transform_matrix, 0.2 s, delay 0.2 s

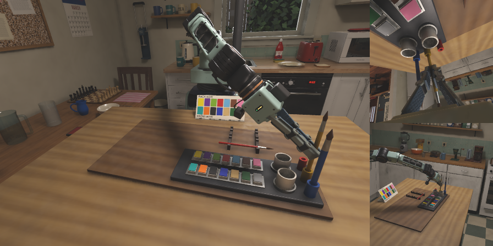R 733 379 120, 17 74 -65, -97 22 0, 8. Base. Camera 1168 230 383, -84 -30 -45, -32 95 -4
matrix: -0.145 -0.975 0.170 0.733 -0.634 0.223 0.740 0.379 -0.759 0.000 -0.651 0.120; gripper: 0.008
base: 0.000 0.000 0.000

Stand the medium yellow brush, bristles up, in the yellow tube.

matrix: -0.146 -0.975 0.170 0.733 -0.633 0.224 0.741 0.380 -0.760 0.000 -0.650 0.098; gripper: 0.000
